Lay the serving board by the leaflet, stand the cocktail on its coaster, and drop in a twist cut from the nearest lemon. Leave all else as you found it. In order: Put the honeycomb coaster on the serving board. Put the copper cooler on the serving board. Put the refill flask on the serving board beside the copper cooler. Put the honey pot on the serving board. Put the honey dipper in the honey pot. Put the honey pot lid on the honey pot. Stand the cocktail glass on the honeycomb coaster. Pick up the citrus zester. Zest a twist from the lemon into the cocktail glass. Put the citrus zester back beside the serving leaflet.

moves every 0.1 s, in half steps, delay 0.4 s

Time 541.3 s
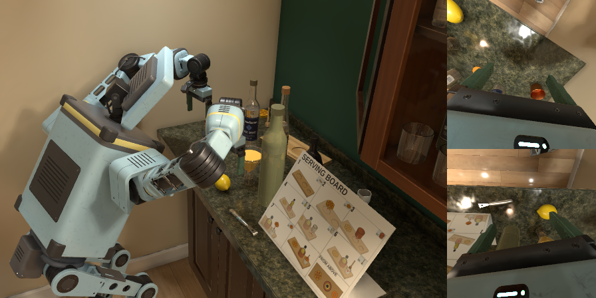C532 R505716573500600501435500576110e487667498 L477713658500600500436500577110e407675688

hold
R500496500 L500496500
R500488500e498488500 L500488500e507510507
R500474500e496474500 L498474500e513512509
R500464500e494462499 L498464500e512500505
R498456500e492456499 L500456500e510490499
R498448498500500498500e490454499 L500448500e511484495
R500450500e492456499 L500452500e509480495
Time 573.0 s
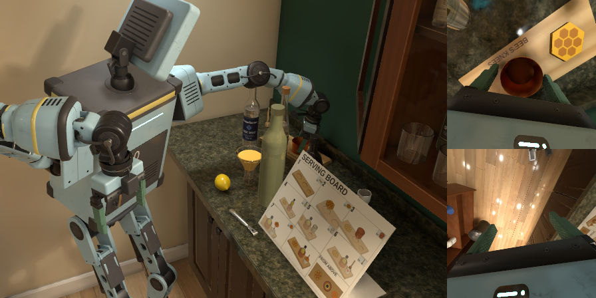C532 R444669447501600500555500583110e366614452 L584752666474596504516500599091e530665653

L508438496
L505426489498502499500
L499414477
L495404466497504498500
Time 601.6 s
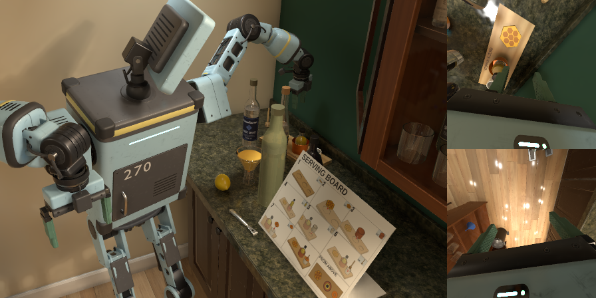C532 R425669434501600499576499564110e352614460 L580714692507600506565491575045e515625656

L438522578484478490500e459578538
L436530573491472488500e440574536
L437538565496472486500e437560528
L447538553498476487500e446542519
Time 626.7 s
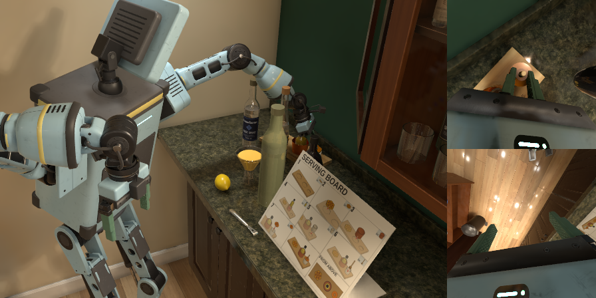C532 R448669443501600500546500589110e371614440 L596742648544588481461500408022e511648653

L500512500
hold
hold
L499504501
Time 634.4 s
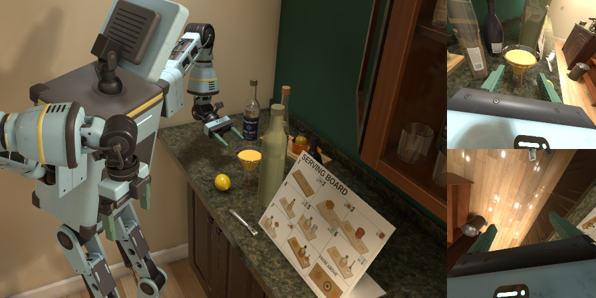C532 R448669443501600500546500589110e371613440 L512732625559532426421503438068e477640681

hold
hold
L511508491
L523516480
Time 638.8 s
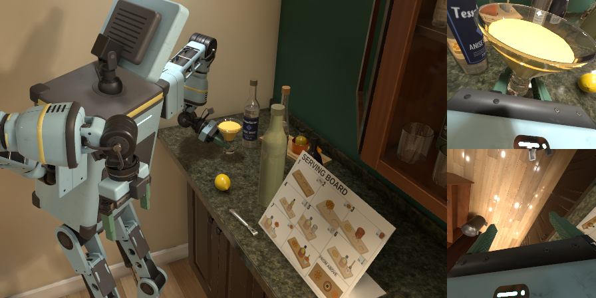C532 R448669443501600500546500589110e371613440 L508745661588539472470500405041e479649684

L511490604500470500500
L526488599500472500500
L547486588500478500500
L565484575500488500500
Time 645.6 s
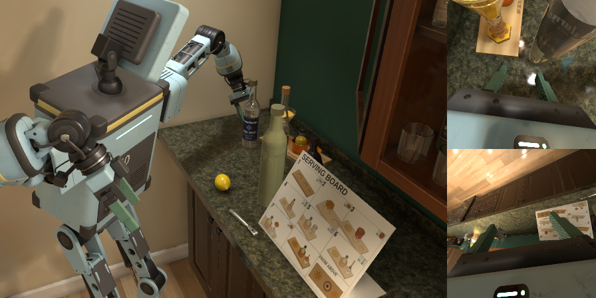C532 R455654431557581488482527595110e352638430 L525737702532587462415508449059e486635674

R511480475475490474495 L448510399473502500500e478488507
R511480475476494473500 L462508393469500499500
R513478477477496471496 L470506390467500497500
R514478475476496470500 L479504386466502496500
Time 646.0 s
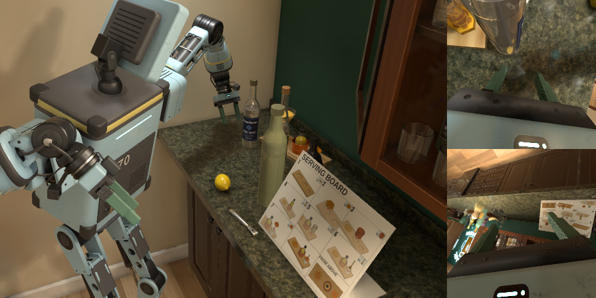C532 R456649426573566482479547586104e349650427 L507738687525586455413500451059e483626670

R516478477474498472495 L486500387464502495500
R514480478476498473500 L490496386464502495500
R513478482477500471496 L494492384464504495500
R513478482476500470500 L498488385464504495500
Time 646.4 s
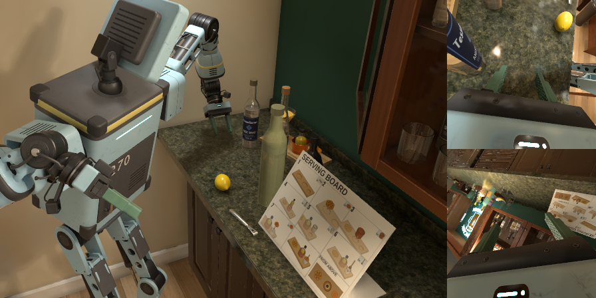C532 R459644420585545475488565575095e349663424 L500739663527572436412491453059e480627673

R512478484474500472495 L501484388464504495497
R511478485474500472500 L501480388464506495497
R508478488474500472496 L500478390467508495500
R507480490475502474500 L500478390469508496500
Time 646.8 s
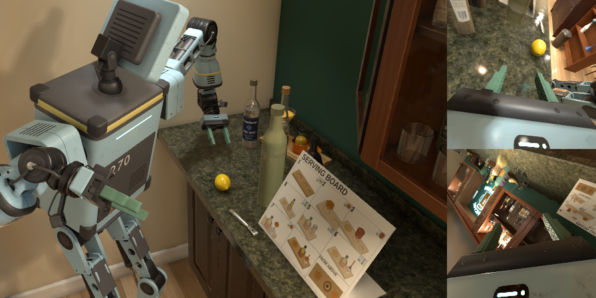C532 R462640416593521469503579562086e351676424 L499738638528552419411483458059e479632677

R505482494473504476495 L500478392471510496500
R504482498472504475500 L499478394473512497500
R503484500470502476495 L496480394477512498497
R503488500471504479500 L493482391480514498500
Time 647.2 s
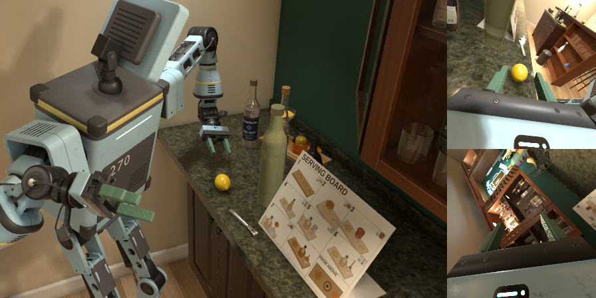C532 R464635413594496467520587545077e353687425 L499733613525529407408477468056e480643681

R506492503469506480496 L490484391483516495500
R509492508468506482500 L486486393486516495500
R515492511467506483495 L483488393488516495500
R522494514467506486500 L479490395491516495500
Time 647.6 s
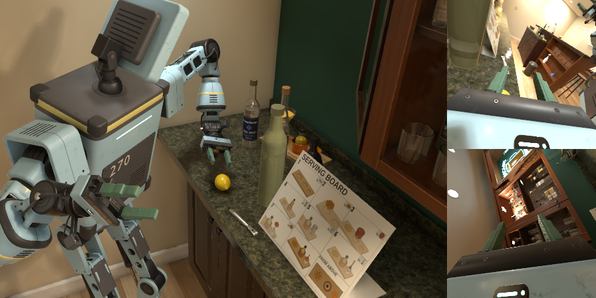C532 R465632413591472468536590525067e356697427 L498729589516511402405474482053e482659684

R531496522465504488496 L475490394494518495496
R542494528464504489500 L471490395497518494500e526600456
R557490535464504492495 L469490397498518493500e537588441
R572486549464504495500 L466490397498518493500e549574428
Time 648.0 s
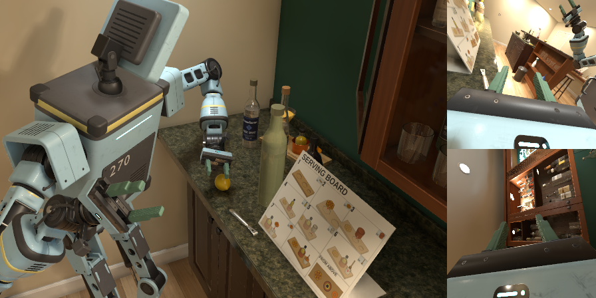C532 R468630415585454473548588500058e364707429 L494726565503500400403477497053e484682683

R581480557463502499496 L464488397501516493500e557558416
R588478561463500502500 L458486397504516493500e555548409
R587472562465500503500 L454484402504516493496
R587472565464500508500 L450482403504516493500
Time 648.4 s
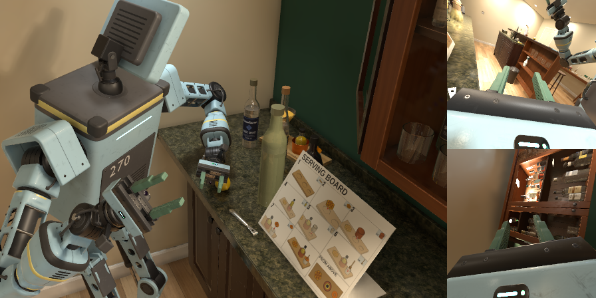C532 R480628423580443485553581475049e378711428 L488723542490497401402482511049e491702671

R585474564464502510500 L448482405507516493500
R578472560464504510500 L446476408508516491500
R572474554465506512500 L443476414511516491500
R565476545465508515500 L444476422511516491500
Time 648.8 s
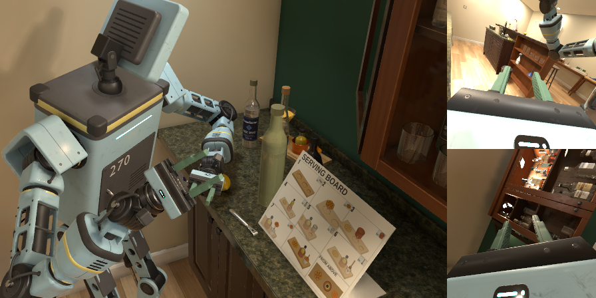C532 R499622436582442500551572454045e395702425 L478719521477499403403487523045e502713650

R559476537467510516500 L447476433511516491500e532484399
R551478527467512516500 L458482451512512492500e526478421
R546480517468512514500 L471488469510506495500e516482447
R537480507472512513500 L487494488504504498500e507490477
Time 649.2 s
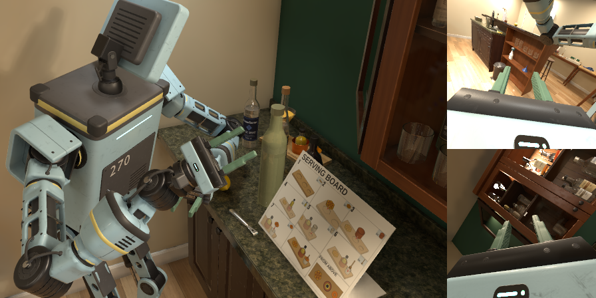C532 R515616449586450511543561433045e406685422 L466713502466507406406492534045e509716626

R527484500478512512500 Le503498494
R517488493482512511500
R510490492488508508500
R504494496494504503500
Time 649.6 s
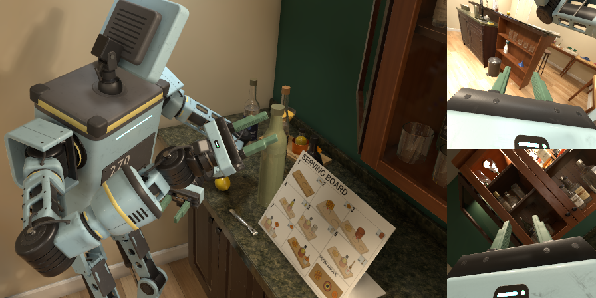C532 R525611453591462513531546417045e410665422 L459711494460514409408493539045e513713614

hold
R501502499
hold
B500501502
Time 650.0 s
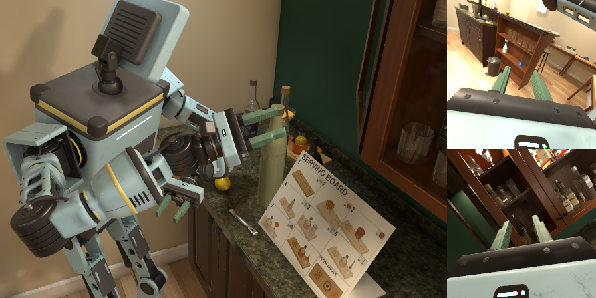C532 R528609452594468511524539411045e410656423 L459711495460514409408493540045e513713614

B500503510
B499506522
L501500501 B497510535
B496514547
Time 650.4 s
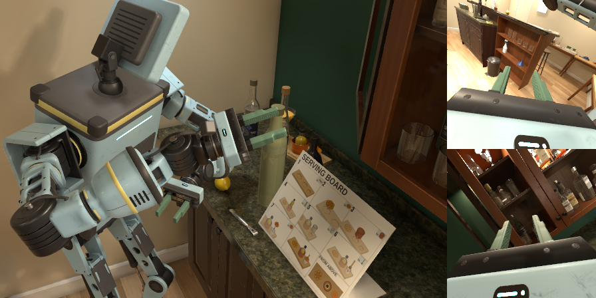C532 R528609452594468511524539411045e410656423 L460711495460514409408493539045e513713614

B496517557
B496519565
B495520571
B494521574
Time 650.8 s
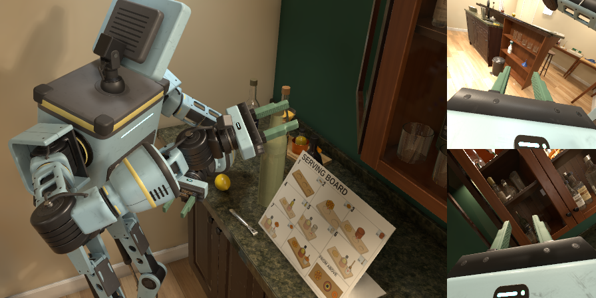C532 R539609469592468520533540414045e424656428 L467711504469514406405493530045e508713629

B494522575
B495522574
B495520570
B495518565
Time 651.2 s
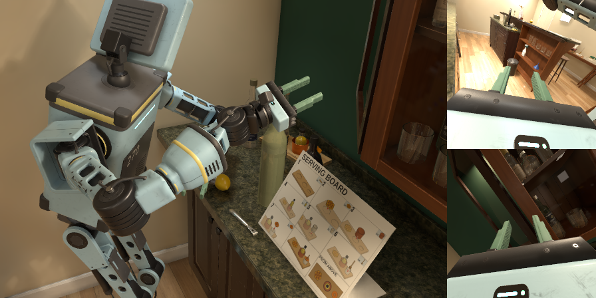C532 R557609508586468539550540423045e453656444 L479711527490514402401493510045e493713657

B496516557
B497514547
B498510535
B498506523
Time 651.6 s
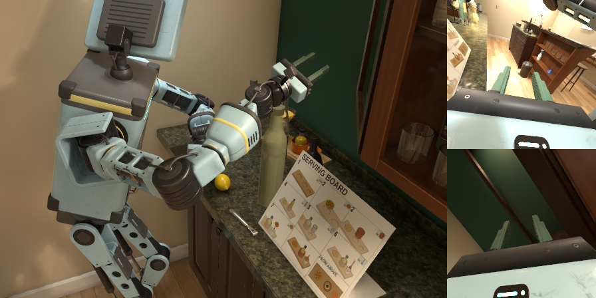C532 R567609551576468557565539435045e479656465 L486711553511514402401493488045e472713683

hold
hold
hold
hold
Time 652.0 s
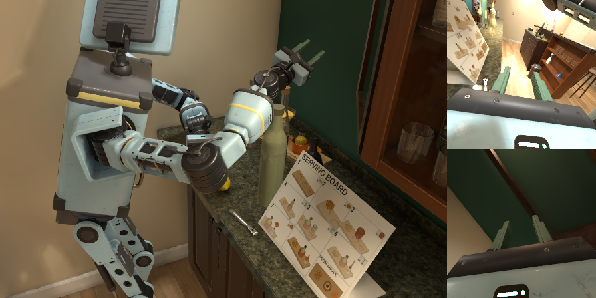C532 R567609574569468565572539443045e490656479 L487711567522514403403493477045e458713694

hold
hold
hold
hold
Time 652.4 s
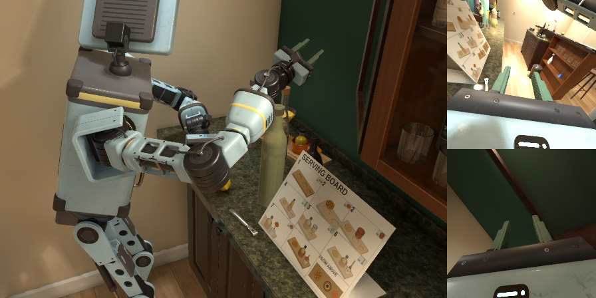C532 R567609573569468565572540443045e490656479 L487711566522514403403493477045e458713694

hold
hold
R504508501 L500506500e493520495
R511530502500500502500e508520498 L502524500500500502500e477572484
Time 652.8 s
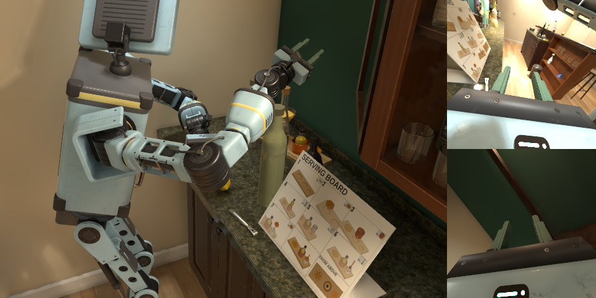C532 R567609573569468565572539443045e490656479 L487711566522514403403493477045e458713694

R513554502499500504500e515540495 L502544500499498504500e462622471
R506558501e517552491 L502552502e456640462
R496544499e515552491 L500550502500500500500e457630457
R491536498e511548492 L498544500e463614456
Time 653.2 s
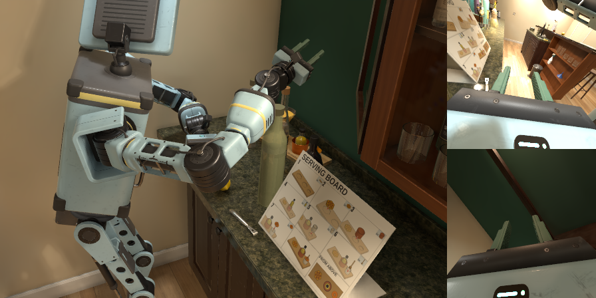C532 R568612574569468565572540443045e491658479 L487713566522514403403493477045e456719693

R491528498502500498500e509542494 L500536500e469600455
R513514514498500502500e503502504 L499502504500502502500
L503506506500500500500
hold
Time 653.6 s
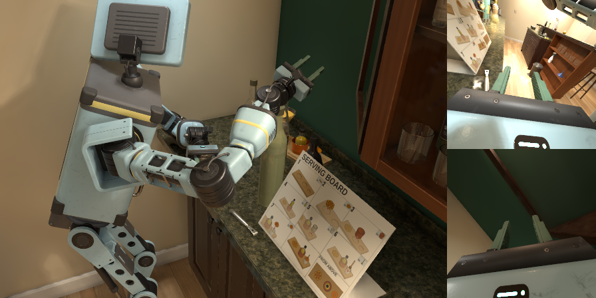C532 R568622573569469565572540443045e494668477 L488723567522515404403493476045e448744686

R503500504 L502498502
hold
L502502502
Le509492506
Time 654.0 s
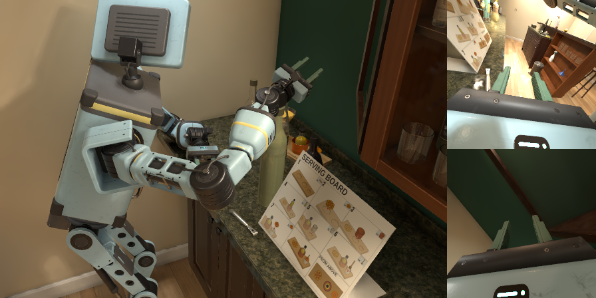C532 R569623574569469565572540443045e494668478 L487723567522515404403492477045e448744686

hold
Le513484512
hold
hold
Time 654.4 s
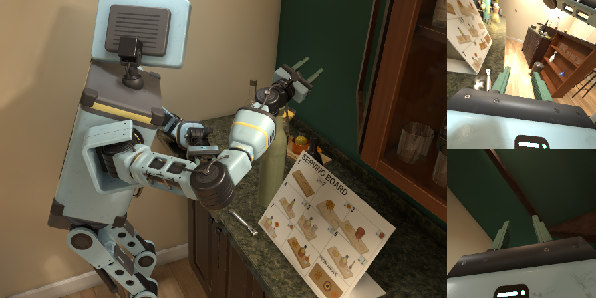C532 R569624574569470565571540443045e494669477 L487723567522515404403492477045e449743686

hold
L500500502
L500500500 E499500
E484504
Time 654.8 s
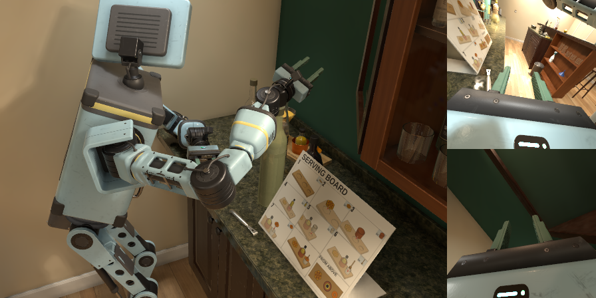C532 R569623574569470565571540443045e494668478 L488723567522515404403493477045e450741688

E457510
E422519
E392526
E371531
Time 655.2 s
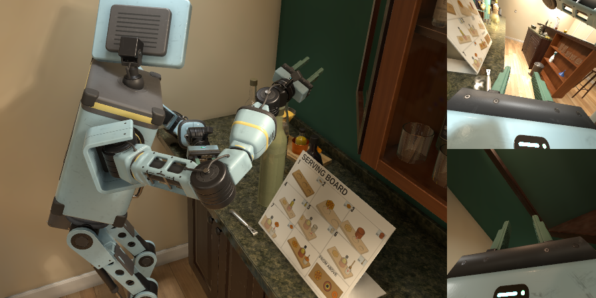C532 R569623574569470565571540443045e494668478 L488723567522515404403492477045e450741688

E362533
E368532
E386527
E417520
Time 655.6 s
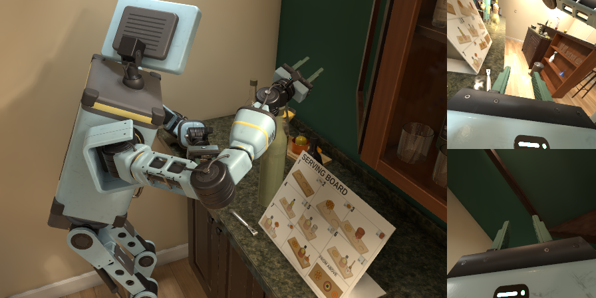C532 R569623574569470565571540443045e494668478 L488723567522515404403492477045e450741688

hold
hold
hold
hold
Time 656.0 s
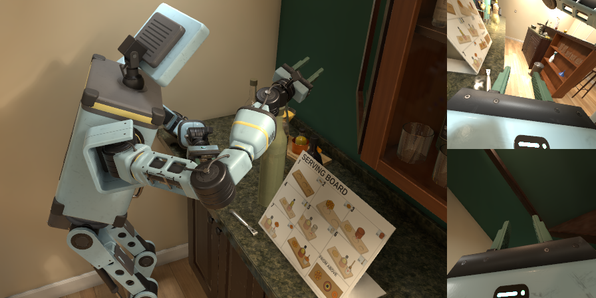C532 R569623574569470565571540443045e494668478 L488723567522515404403492477045e450741688

hold
hold
hold
L505504498504506500500
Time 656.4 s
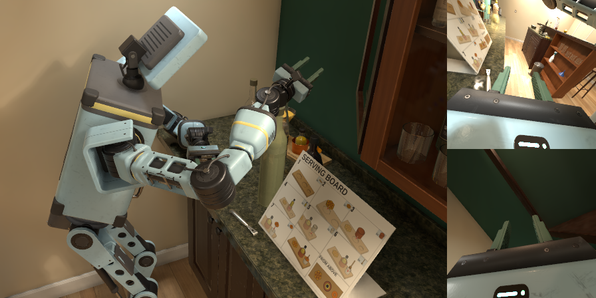C532 R569624574569470565571540443045e494668478 L488723567522515404403492477045e450741688

L513510494512512502500
L519512490517516506500
L522510487522518510500
L522510483529514513500
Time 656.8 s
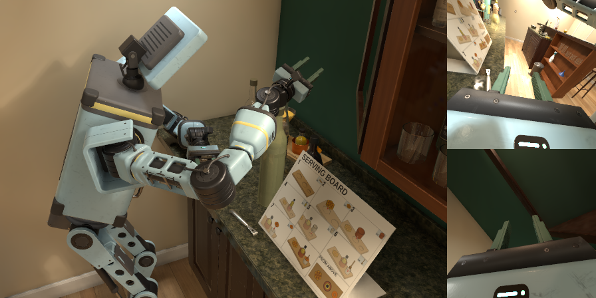C532 R569624574569470565571540443045e494668478 L488723567520516403403493478045e452740688

L520512482533508515500
L520514480532502517500
L522514481535498515500
L522514481535494515500
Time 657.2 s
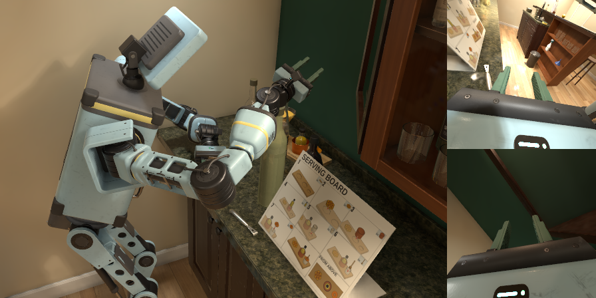C532 R569624574569470565571540443045e494668478 L492726564507533406401489488045e465729686

L525516480534490513500
L526516476534488511500
L526516476535486509500
L529518475534486507500
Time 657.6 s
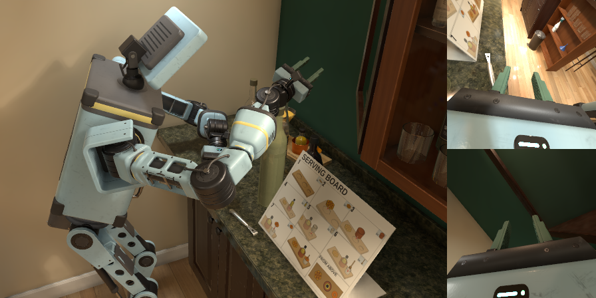C532 R569624574569470565571540443045e494668478 L497729560503556417403481483045e476720677

L529520475533484504500
L533520476534482500500
L536522479533482498500
L539526483531484497500
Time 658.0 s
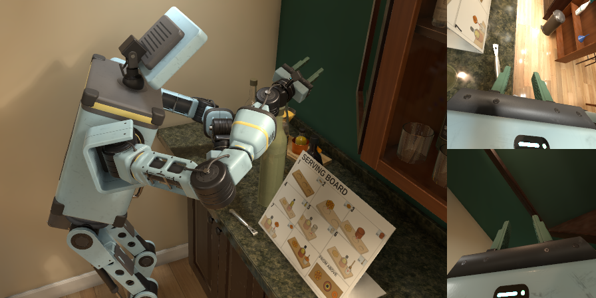C532 R569624574569470565571540443045e494668478 L503733555506576435407481469045e484710664

L539530487527484495500
L533530491519486495500
L526528493513490494500
L514518497
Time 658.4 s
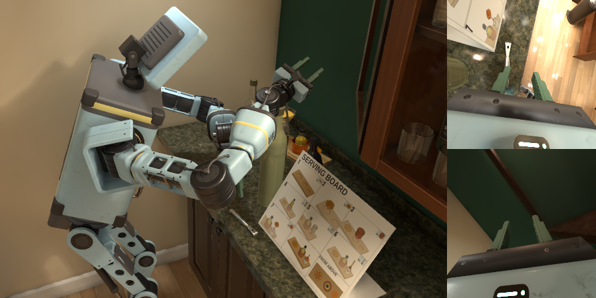C532 R569624574569470565571540443045e494668478 L511738551514589457412491453045e488702649

hold
L502502501501500498500
L500500500
L500502500
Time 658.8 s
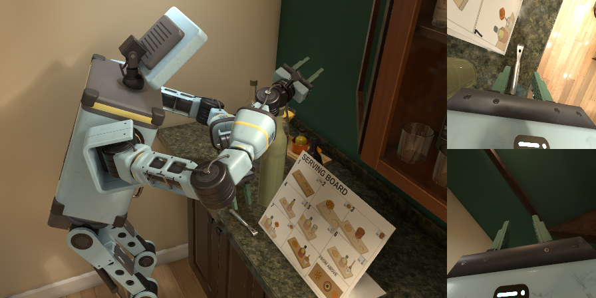C532 R569624574569470565571540443045e494668478 L517743549520593468416500446045e488700641

L505516498500498500500
L511534498500496500500
L513546494500496500500
L514550492500496500500
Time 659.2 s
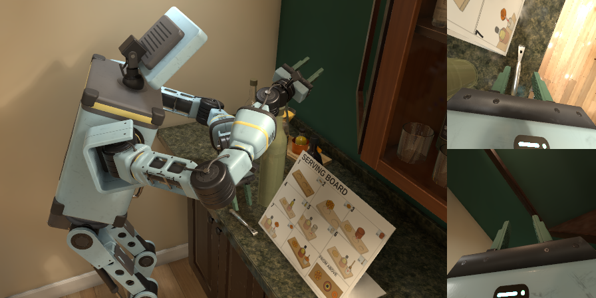C532 R569624574569470565571540443045e494668478 L517744549521593469416500446045e488700641

L510546491
L507540492
L505530493
L504524495
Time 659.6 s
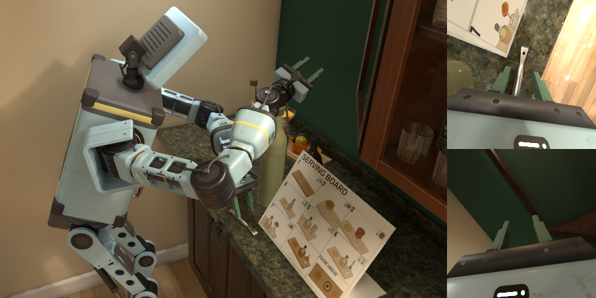C532 R569624574569470565571540443045e494668478 L520753548521593469417500444045e486704639

hold
L501504498
hold
L500500500500500500460
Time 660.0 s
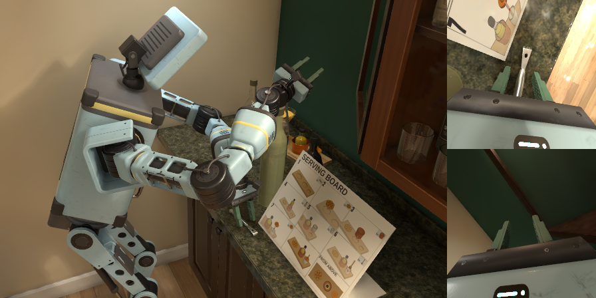C532 R569624574569470565571540443045e494668478 L521760547521593469417500444045e485707637

L500500500500500500460
L500500500500500500460
L501500498500500500471
hold
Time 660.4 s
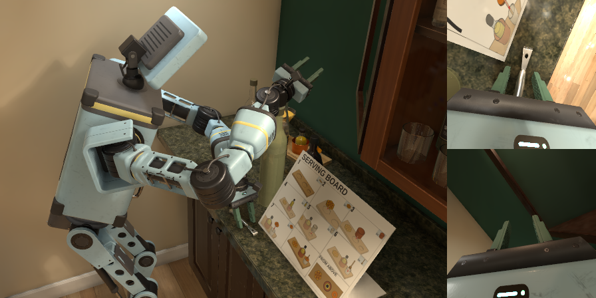C532 R569624574569470565571540443045e494668478 L521760547522593470417501444043e485707636

L500500500
R499500508499504502500 L500490500
R495502524499510502500 L500470500
R486504542497516503500 L498450506499500497500
